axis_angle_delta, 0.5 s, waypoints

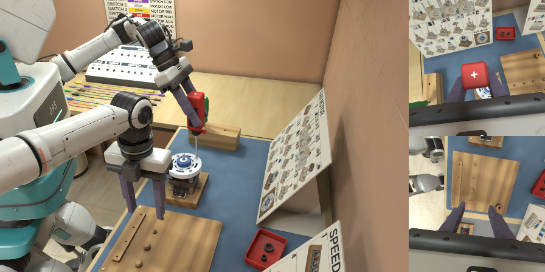R 389 -235 178, 0 0 -100, 94 -35 0, 60. L 531 22 263, 46 -21 -86, -42 -91 0, 42. Camera 482 -753 716, 7 83 -55, 100 -8 0

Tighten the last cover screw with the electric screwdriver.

right position: 0.1 0.0 0.0; rotation: 0.06 1.00 0.02 0.1
left position: 0.0 -0.1 -1.0; rotation: 0.08 0.99 -0.09 0.8; gripper: 3.2
